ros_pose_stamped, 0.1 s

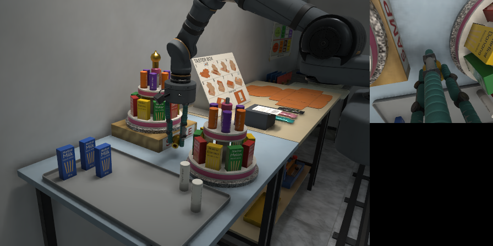R 627 -12 59, 1 0 -100, -84 -55 -1, 36. Base. Camera 113 723 447, 52 -78 -34, -82 -57 4
pose: {position: {x: 0.6271, y: -0.0115, z: 0.0586}, orientation: {x: -0.880, y: 0.475, z: -0.003, w: 0.001}}
gripper: {position: 0.0365}
base: {forward: 0.0000, left: 0.0000, turn_left: 0.000}

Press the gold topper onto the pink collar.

pose: {position: {x: 0.6271, y: -0.0115, z: 0.1096}, orientation: {x: -0.880, y: 0.474, z: -0.001, w: 0.000}}
gripper: {position: 0.0250}
base: {forward: 0.0000, left: -0.0001, turn_left: 0.000}
